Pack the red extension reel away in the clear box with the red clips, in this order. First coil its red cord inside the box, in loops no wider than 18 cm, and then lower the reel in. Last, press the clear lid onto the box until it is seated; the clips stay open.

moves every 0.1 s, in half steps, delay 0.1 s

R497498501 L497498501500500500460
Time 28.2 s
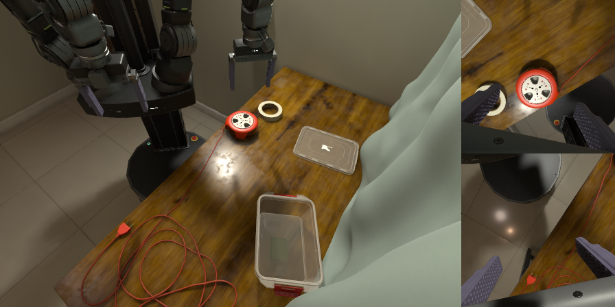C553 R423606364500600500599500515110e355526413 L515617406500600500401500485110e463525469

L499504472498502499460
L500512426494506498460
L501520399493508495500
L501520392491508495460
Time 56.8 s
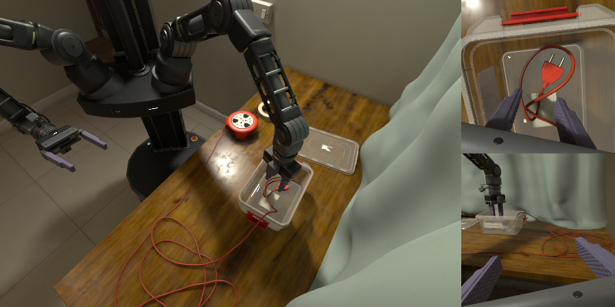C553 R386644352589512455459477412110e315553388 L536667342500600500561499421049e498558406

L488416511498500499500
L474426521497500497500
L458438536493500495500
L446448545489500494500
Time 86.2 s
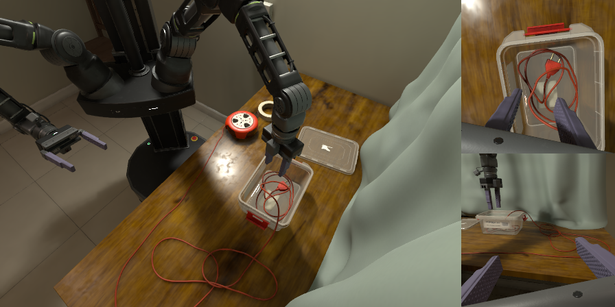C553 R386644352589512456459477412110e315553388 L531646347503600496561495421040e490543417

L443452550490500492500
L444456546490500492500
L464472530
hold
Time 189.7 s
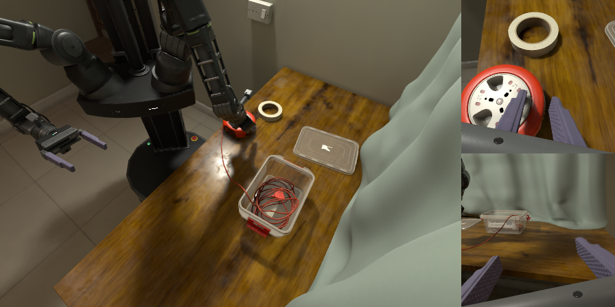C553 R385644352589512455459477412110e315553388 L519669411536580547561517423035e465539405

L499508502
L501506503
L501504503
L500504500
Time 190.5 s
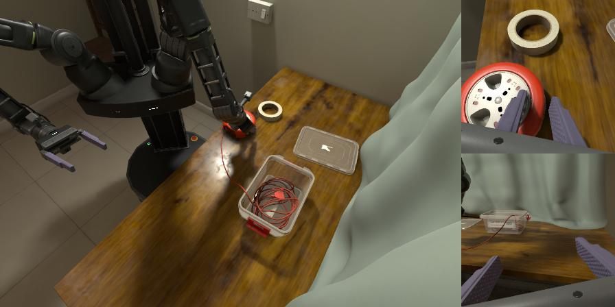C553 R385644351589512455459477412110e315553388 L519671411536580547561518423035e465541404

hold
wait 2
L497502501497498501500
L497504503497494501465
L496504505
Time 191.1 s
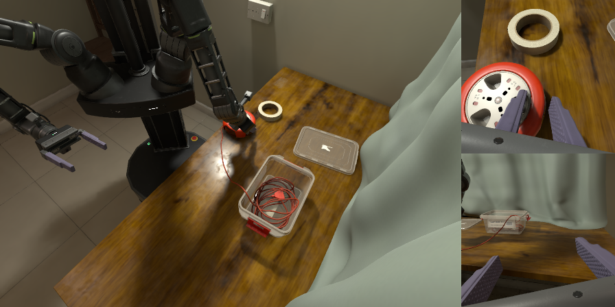C553 R385644352589512455459477412110e315553388 L519671411535581547562517424035e466541404

L495504507
hold
hold
hold
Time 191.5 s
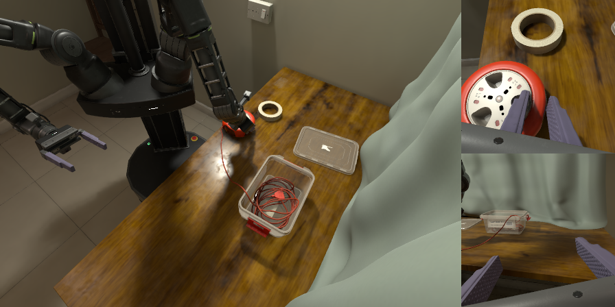C553 R385644352589512455459477412110e315553388 L518671411535581548563517425027e466541404

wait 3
L501500503
L501496503
L503492503
L501488503
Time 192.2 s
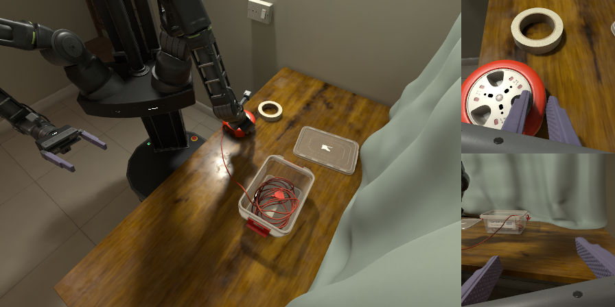C553 R385644351589512455459477412110e315553388 L518671411535581547563517424026e466540404

L502484501
L503482499
L504480499
L504480499502500501500
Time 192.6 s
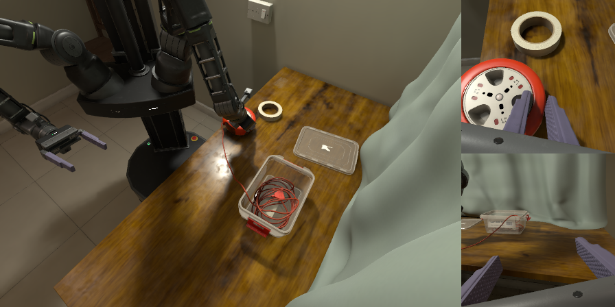C553 R385644352589512455459477412110e315553388 L519668411535581547563517424024e466538408

L505482498
L505486498
hold
L499496502
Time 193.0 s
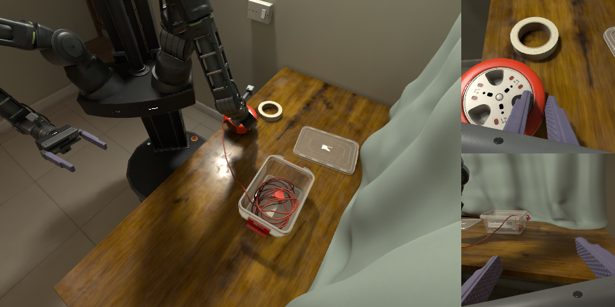C553 R385644352589512455459477412110e315553388 L520665410535581547563517424024e467537409

hold
hold
L499476497498500499500
L495452490497502497500
L489440483494510498500
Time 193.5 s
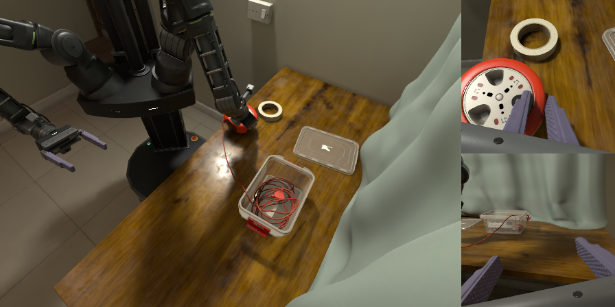C553 R386644351589512455459477412110e315553388 L520661410535581546563516424024e466534415

L484436480494516498500
L477428475494524500500
L471422469494532500500
L469422468494534498500
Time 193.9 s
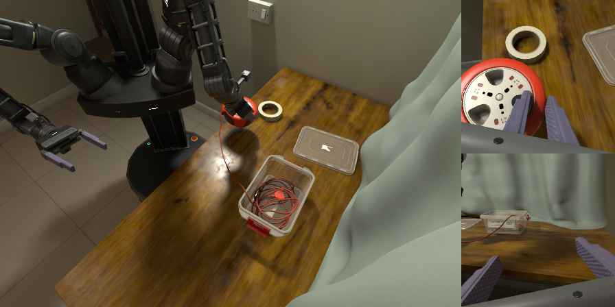C553 R385644351589512456459477412110e315553388 L516649405541583537553511416024e469528431

L469424468495536496500e597528612
L471424469493536495500e572532584
L471422469494534494500e532520560
L469420466497534490500e493500538
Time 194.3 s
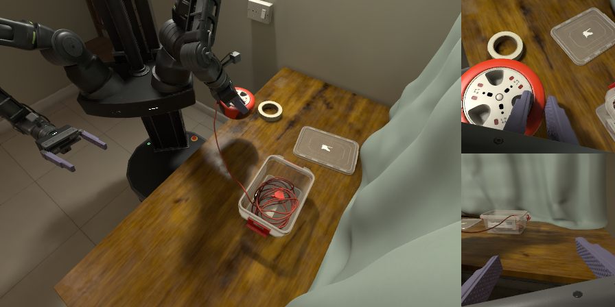C553 R386644352589512456459477412110e315553388 L510632397551584519528505404024e488532456

L468422459499534491500e470488526
L468428451498534495500e471488517
L469432443497534497500e483492511
L470432435494534498500e485492506
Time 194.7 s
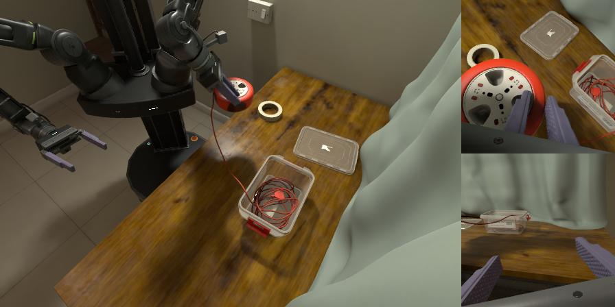C553 R385644352589512455459477412110e315553388 L503615388558581502502501400024e484531463

L467436429494534500500e481490500
L469436426494534498500
L469434426493534495500
L469434426492534493500
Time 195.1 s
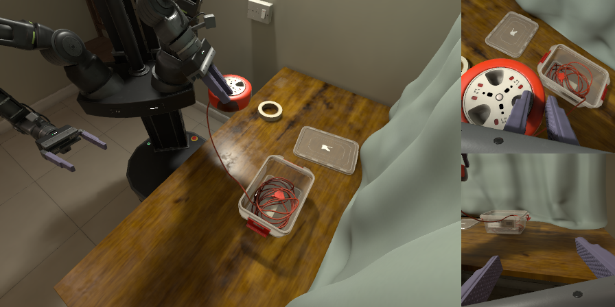C553 R385644352589512455459477412110e315553388 L496601372557580484477497403024e481530463

L470434426493534491500
L477438426493534489500
L488446426493532489500
L508458427496526492500
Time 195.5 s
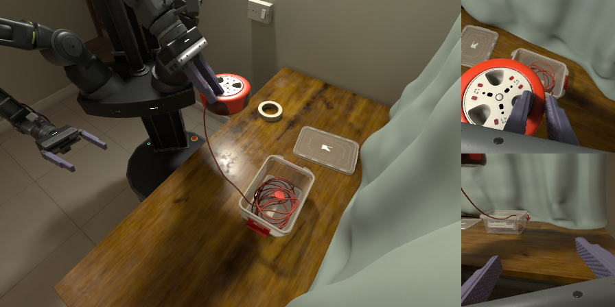C553 R385644352589512455459477412110e315553388 L489586353555575463449494414024e479528458

L529470428499520496500
L548480428501516498500
L561486428501514498500
L567490428501514498500
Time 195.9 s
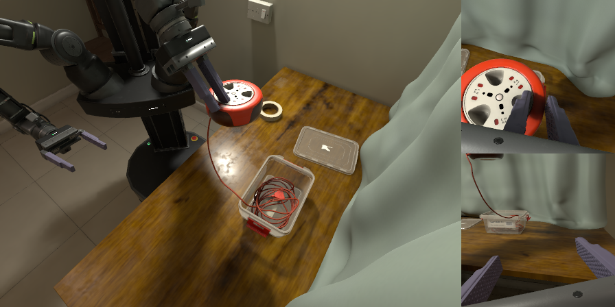C553 R385644351589512455459477412110e315553388 L497580337551573455437496423024e477527449

L567490430501514498500
L567490430501514496500
L567488428499514496500
L567488428499512496500
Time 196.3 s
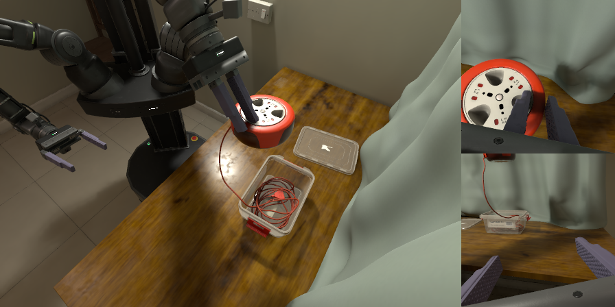C553 R385644352589512455459477412110e315553388 L509579322547573451430497429023e475527440

L567490430499512496500
L567490428499514496500
L565490429499514496500
L555498432499514496500
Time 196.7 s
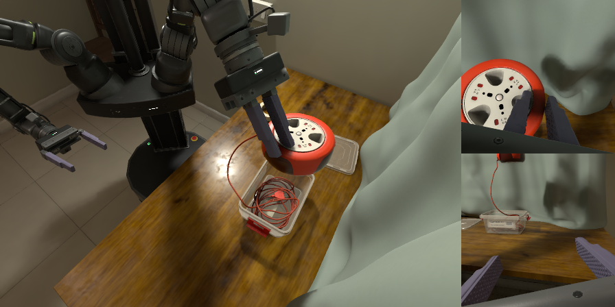C553 R385644352589512455459477412110e315553388 L525577303542573446421499438023e476534420

L541510438499512497500
L515528446501508498500
L488546454504502501500
L467562461506498502500
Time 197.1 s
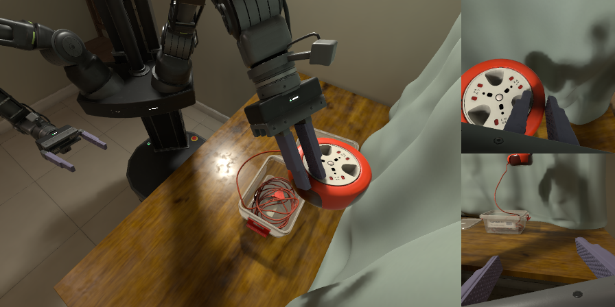C553 R386644352589512455459477412110e315553388 L531581290538573443417501445023e477543407

L455570465506500502500
L450574468505500504500
L448574467507500505500
L448574467508500503500
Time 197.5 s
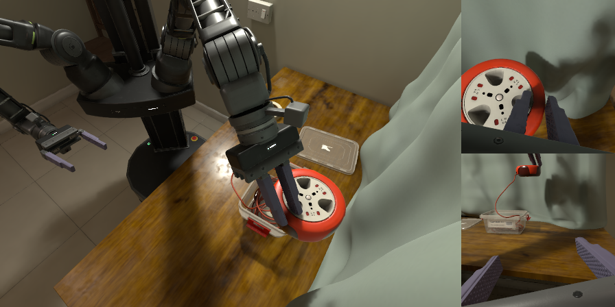C553 R385644352589512455459477412110e315552388 L521598281536577447417500444023e474549398

L452574473506500502500
L466566488505500504500
L481558506505498504500
L505548534502494501500
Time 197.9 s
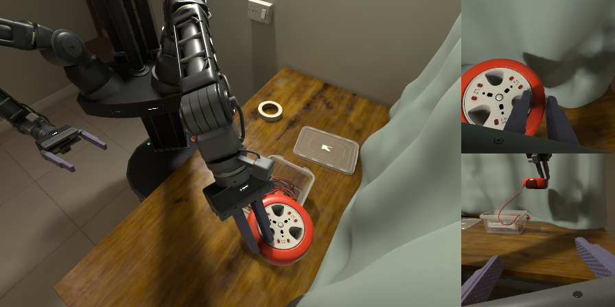C553 R385644351589512455459477412110e315552388 L512614276534580451417501444023e471554393

L527540556501492498500
L542532574502490501500
L548530582502488501500
L552530583503488499500
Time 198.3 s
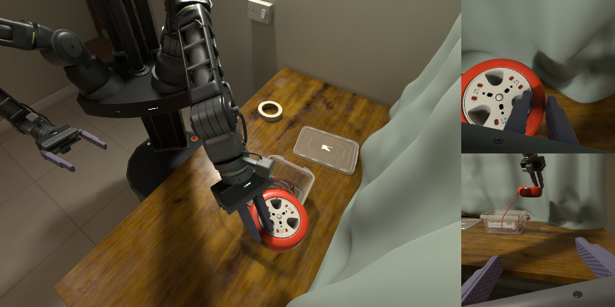C553 R385644352589512455459477412110e315553388 L518623289537580453421500439023e473545401

L550530583503490499500
L546530581500490500500
L538530579500490500500
L521530569503490499500
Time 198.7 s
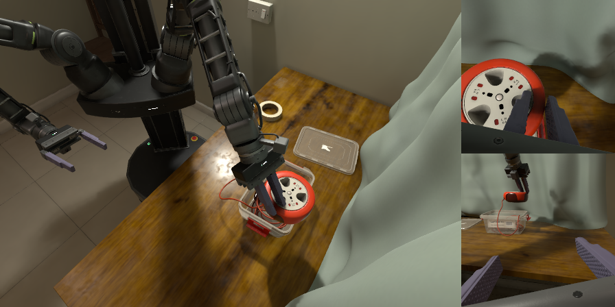C553 R385644352589512455459477412110e315553388 L529630306540580456426500433023e475540409

L502528556503492499500
L484526545501494498500
L474524538500496500500
L480514523
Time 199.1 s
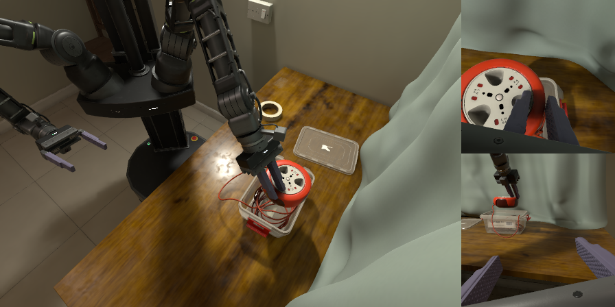C553 R386644352589512455459477412110e315553388 L528637317543580458429500429023e471537412

L493504508503498499500
hold
hold
hold
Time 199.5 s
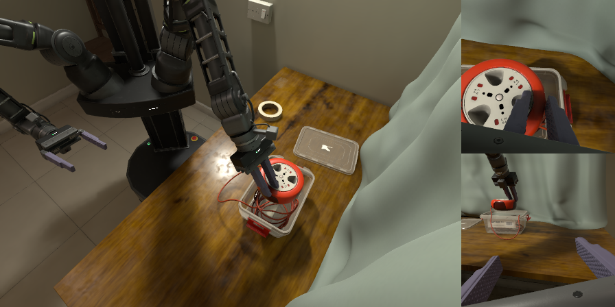C553 R385644351589512455459477412110e315553388 L527639319543580459430501428023e470536412

L502490511499510497500
L506484519499520496500
L508480526501528496500
L509478529501532496500
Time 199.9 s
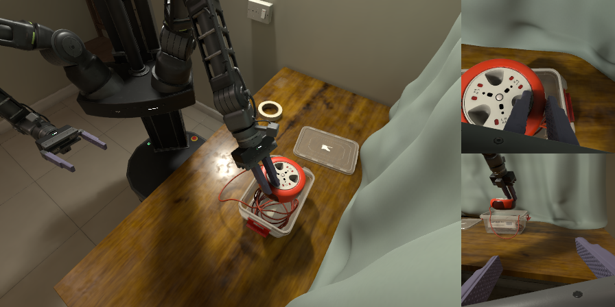C553 R385644352589512456459477412110e315553388 L527637321541579456425502434023e472535415

L514478532501534496500
L515478535501536496500
L516476533502536494500
L516476533502536494500
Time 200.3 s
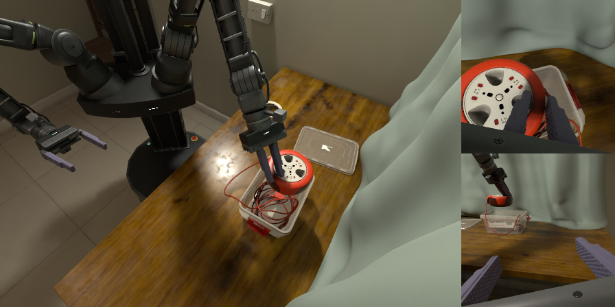C553 R385644352589512455459477412110e315553388 L530633327531579447411504455023e482533429

L518476534502536494500
L520476534502536494500
L521476537502538494500
L523476538503538492500
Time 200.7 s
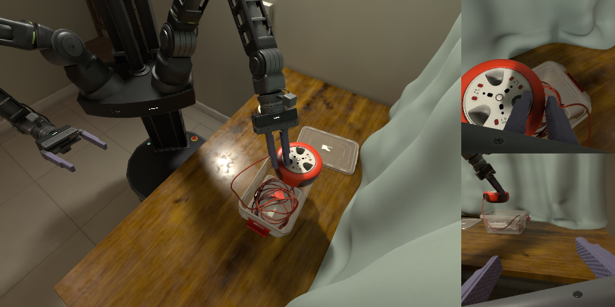C553 R386644352589512456459477412110e315553388 L535628335516579441402508484023e488533441

L524476536503536492500
L522478533503536492500
L524478534502536494500
L527478537503538492500
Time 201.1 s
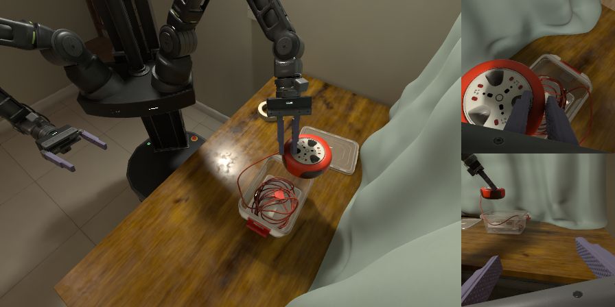C553 R386644352589512455459477412110e315553388 L540623342503579439402513512023e490534443

L527478537503536492500
L528478535505534493500
L528478535505534493500
L531476534505536493500
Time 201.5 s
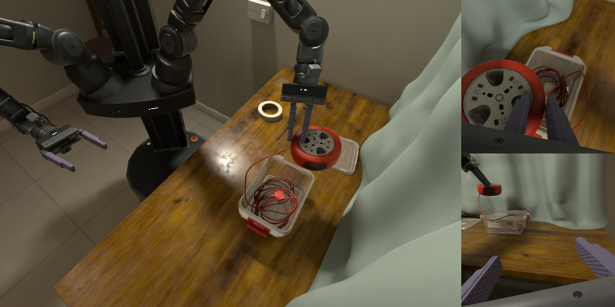C553 R386644352589512455459477412110e315553388 L546619350490581443409516539023e494536442

L533476535505536493500
L531476532505534493500
L531476528505532493500
L531474521503530492500
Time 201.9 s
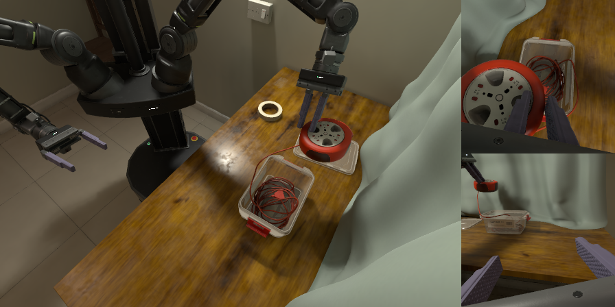C553 R386644352589512455459477412110e315553388 L552615356480584449422517560023e499541440

L518474496498520495500
L503474467492508497500
L489476441487498500500
L481476426483490500500
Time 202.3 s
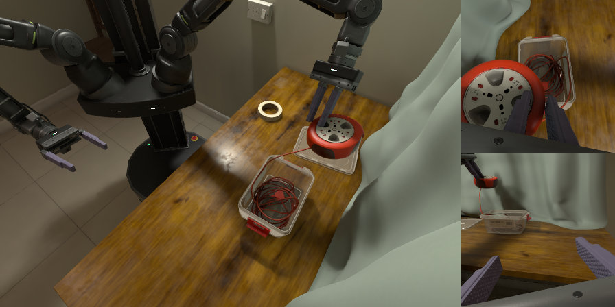C553 R386644352589512455459477412110e315553388 L556609354474583451432521571023e504547435

L474480417482488502500
L466482414484488503500
L458494420489492502500
L451504428493496502500
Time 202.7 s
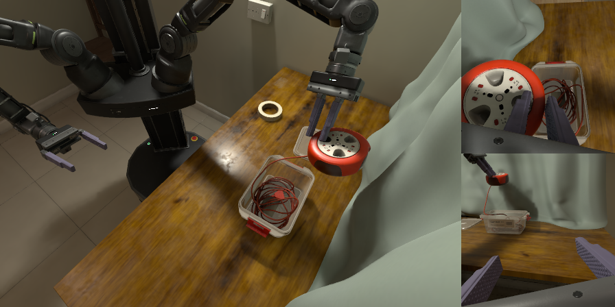C553 R386644352589512455459477412110e315553388 L551606337476578441427526563023e503546433

L444512430
L439514430
L436516429
L436516429
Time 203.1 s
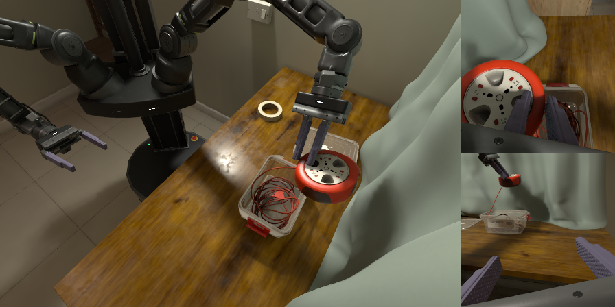C553 R386644352589512455459477412110e315553388 L540609321476576439425526561023e502547427

L439516430496500499500
L443514434
L442514435
L440514435497498501500
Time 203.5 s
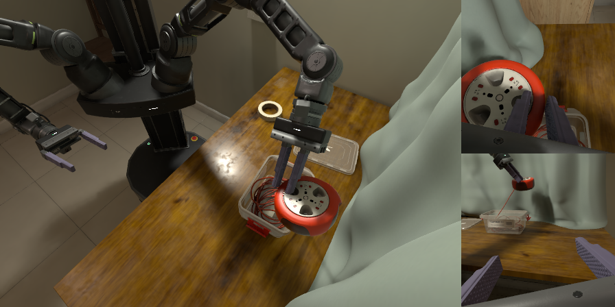C553 R386644352589512455459477412110e315553388 L525614303476575439425527561023e499550417

L446510443497492503500
L452504456494484504500
L458498469492476506500
L462494476491468507500
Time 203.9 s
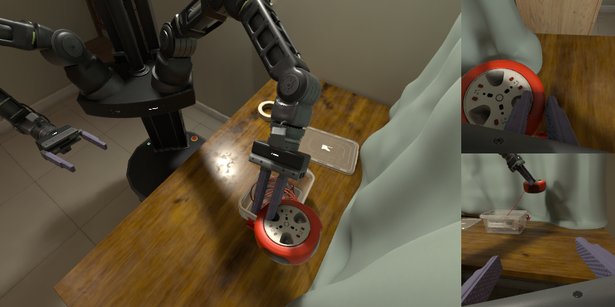C553 R386644351589512455459477412110e315553388 L514617292478574436421526556023e496551413

L465492477492466510500
L467494478492468510500
L467492478492468510500
L467490478492466510500
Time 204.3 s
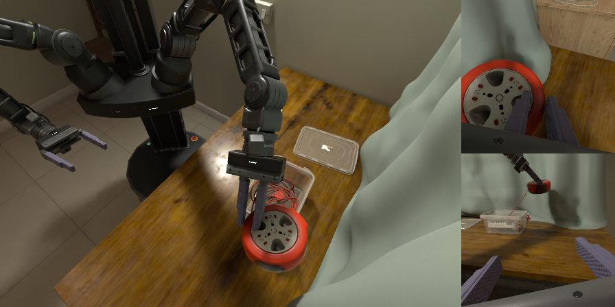C553 R385644352589512455459477412110e315553388 L507616286490569428408522533023e491546414

L468490476492464510500
L470492477494464511500
L472492478494466511500
L474492478495466509500
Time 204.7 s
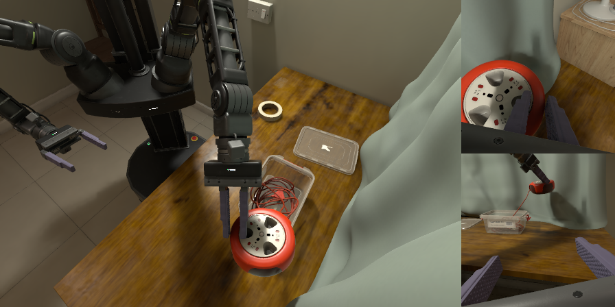C553 R385644352589512455459477412110e315553388 L500615281504565424401514506023e480541410

L476492477495466509500
L478488478492464510500
L481488481495468509500
L483488481495472507500
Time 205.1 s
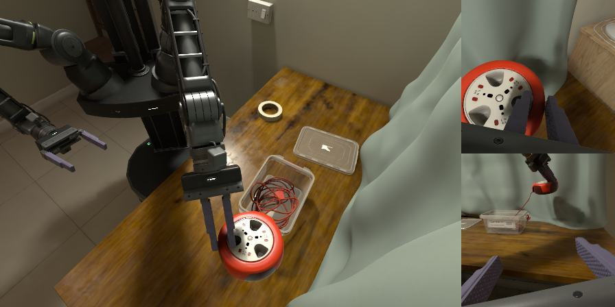C553 R385644351589512455459477412110e315553388 L494614275518563425402505480023e462540403

L489492488496480505500
L494494494497488501500
hold
hold
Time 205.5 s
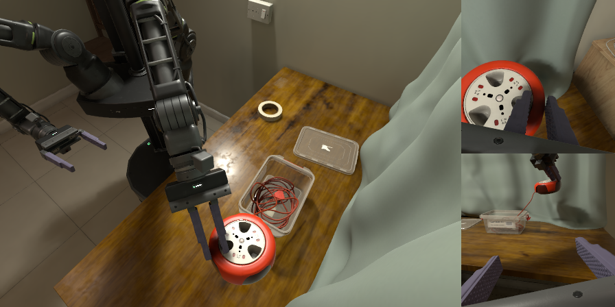C553 R385644352589512455459477412110e315553388 L491613272528562427406500465023e449543399

hold
L516508508503492503500
L534522512509484505500
L549536513513480506500
